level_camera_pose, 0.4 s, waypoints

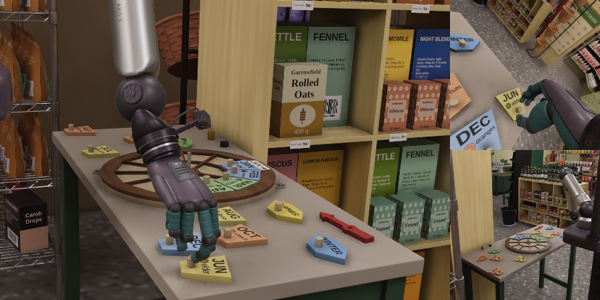R -32 396 902, 0 100 0, 67 0 -74, 26, tips 15 26 124, 24 66 125, 7 68 125, -10 40 66, -21 39 59. Base. Camera 437, 1 26 97, 100 -5 0
R492599476500600500567500426026t500500500i500500500m500500500r500500500l500500500 B500500500

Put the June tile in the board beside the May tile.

R492603476500600500567500426017t500504501i500492500m500494501
